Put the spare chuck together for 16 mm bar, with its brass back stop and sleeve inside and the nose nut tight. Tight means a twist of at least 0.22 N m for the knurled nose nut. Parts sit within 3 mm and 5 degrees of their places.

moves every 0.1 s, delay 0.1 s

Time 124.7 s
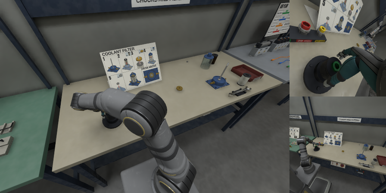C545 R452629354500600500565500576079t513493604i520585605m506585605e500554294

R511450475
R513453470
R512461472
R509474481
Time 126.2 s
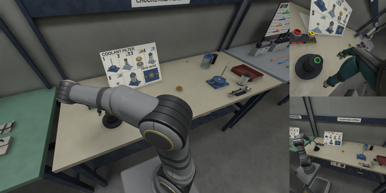C545 R456608343500600500565500576079t513493604i520585605m506585605e510548284

hold
hold
hold
hold
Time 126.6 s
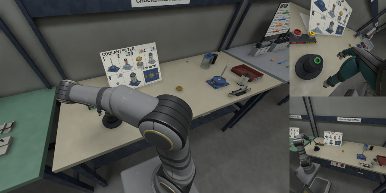C545 R456608343500600500565500576079t513493604i520585605m506585605e510548284

hold
hold
hold
hold
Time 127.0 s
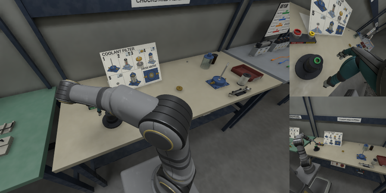C545 R456608343500600500565500576079t513493604i520585605m506585605e510548284

done
